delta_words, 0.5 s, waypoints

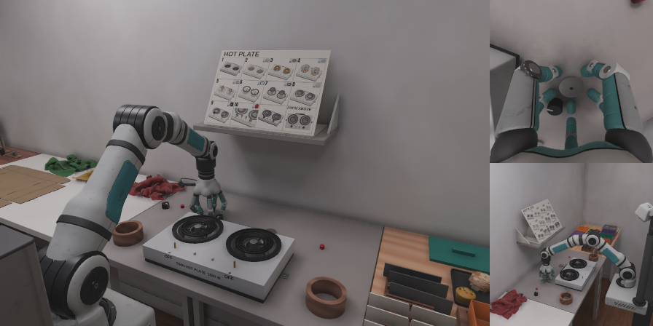R -144 594 1116, -1 100 0, 84 0 55, 60, tips 0 -37 147, 36 -12 147, 22 30 147, -23 32 146, -35 -12 147. Base. Camera 609, 0 33 94, 100 1 0

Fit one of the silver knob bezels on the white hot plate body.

R up 13 open 2t500499500i501500500m500500500r499501500l498499500 B500500500
